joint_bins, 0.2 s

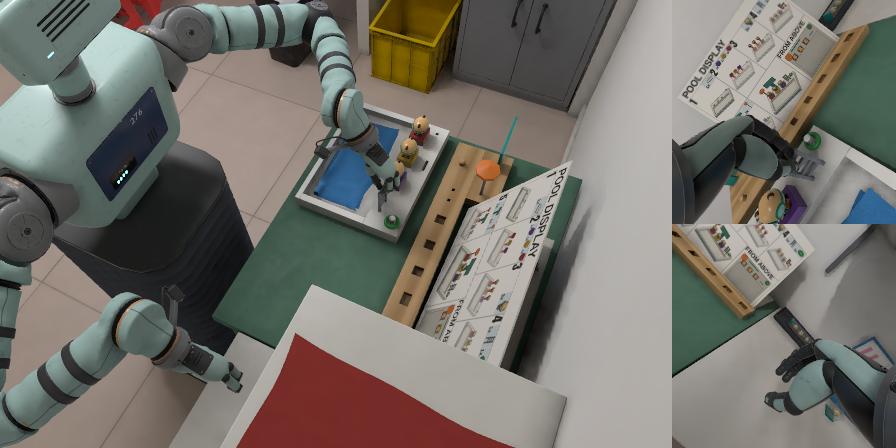R joints 32 73 -22 138 80 -100 92, 424 -263 151, 0 0 -100, 100 0 0, 24, tips 12 21 104, 18 58 105, 4 58 105. L joints 45 62 -39 119 69 -86 72, 503 224 104, 2 4 -100, -98 21 -1, 1, tips 13 -32 104, 18 -46 105, 3 -44 106. Torso joints 234. Base. Camera 755 -372 1056, -27 43 -86, 90 44 -6

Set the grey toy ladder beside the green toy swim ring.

128 128 128 128 128 128 128 79 128 128 128 128 128 128 128 128 128 128 128 128 128 128 128 128 0 129 135 130 128 126 129 128 125 130 128 128 128 128
